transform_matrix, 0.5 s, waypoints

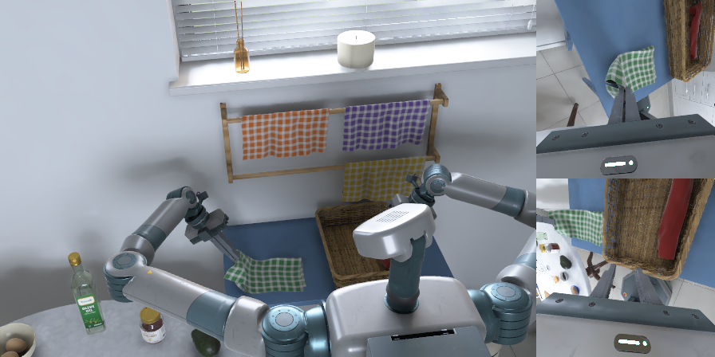R 519 -107 168, 1 50 -86, -1 -86 -50, 45. L 608 339 106, -8 -52 -85, -13 -84 53, 2. Base. Camera -752 311 1364, 81 -5 -58, -10 -99 -5
right matrix: 1.000 -0.006 0.009 0.519 -0.009 -0.865 0.502 -0.107 0.005 -0.502 -0.865 0.168; gripper: 0.045
left matrix: 0.989 -0.127 -0.076 0.608 -0.148 -0.840 -0.523 0.339 0.002 0.528 -0.849 0.106; gripper: 0.002
base: 0.000 0.000 0.000

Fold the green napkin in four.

left matrix: 0.986 -0.108 -0.131 0.605 -0.143 -0.943 -0.302 0.315 -0.091 0.316 -0.944 0.121; gripper: 0.000
